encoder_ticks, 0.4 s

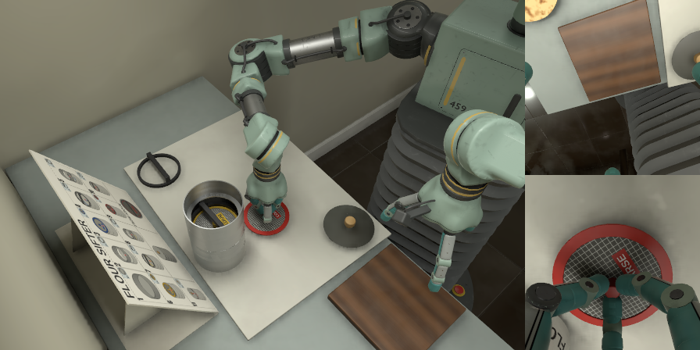R joints 60 56 -68 112 -143 113 93, 439 -304 895, 0 0 -100, -20 98 0, 8, tips 0 -12 146, 11 6 146, -11 6 146. L joints 105 21 -83 102 -116 122 -50, 449 52 1140, 0 0 -100, 0 -100 0, 142, tips 0 82 147, 71 -41 147, -71 -41 147. Torso joints 410. Base. Camera 942 74 1795, -50 -39 -77, -62 78 1
2730,2688,1271,3319,418,3329,3111,8,0,-12,146,11,6,146,-11,6,146,3241,2289,1100,3203,725,3441,1481,142,0,82,147,71,-41,147,-71,-41,147,410,0,0,2048

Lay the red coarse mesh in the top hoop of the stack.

2892,2704,1274,3353,471,3482,3060,0,0,-1,140,-4,-2,137,4,-2,137,3241,2290,1100,3203,725,3441,1481,142,0,82,147,71,-41,147,-71,-41,147,410,0,0,2048
